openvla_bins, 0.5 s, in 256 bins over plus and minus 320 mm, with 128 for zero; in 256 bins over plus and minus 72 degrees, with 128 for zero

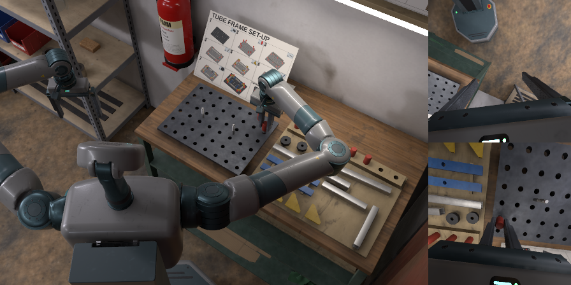R 202 -67 1771, 2 56 83, -82 -47 34, 23. L -485 -106 1627, 2 57 82, -100 3 1, 128. Base. Camera 1510, -2 -56 -82

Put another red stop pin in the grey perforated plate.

128 131 132 128 128 128 0 128 128 128 128 128 128 255 128 128 128
